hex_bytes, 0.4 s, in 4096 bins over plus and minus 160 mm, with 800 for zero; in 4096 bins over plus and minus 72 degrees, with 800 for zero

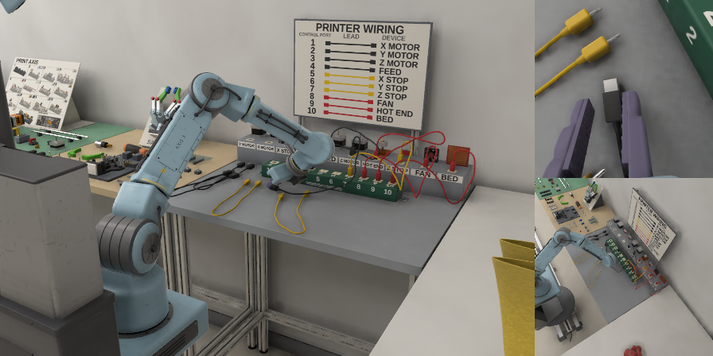R 25 544 1459, -53 67 52, 70 1 71, 26. Base. Camera 1419, 0 34 94, 100 1 0

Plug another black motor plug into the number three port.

7C97DF83880B8027F8C2E800800800
